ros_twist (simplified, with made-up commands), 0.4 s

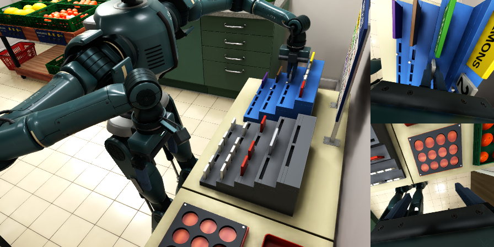R 299 -348 283, 0 0 -100, 0 -100 0, 110. L 468 394 142, 1 -1 -100, 100 0 1, 7. Base. Camera 589 -691 756, -41 66 -63, 89 45 -10

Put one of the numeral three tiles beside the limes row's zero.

right_twist: {linear: {x: 0.000, y: 0.000, z: 0.000}, angular: {x: 0.00, y: 0.00, z: 0.00}}
right_gripper: {position: 0.110}
left_twist: {linear: {x: 0.000, y: 0.000, z: 0.000}, angular: {x: 0.00, y: 0.00, z: 0.00}}
left_gripper: {position: 0.024}
cmd_vel: {linear: {x: 0.000, y: 0.000}, angular: {z: 0.000}}
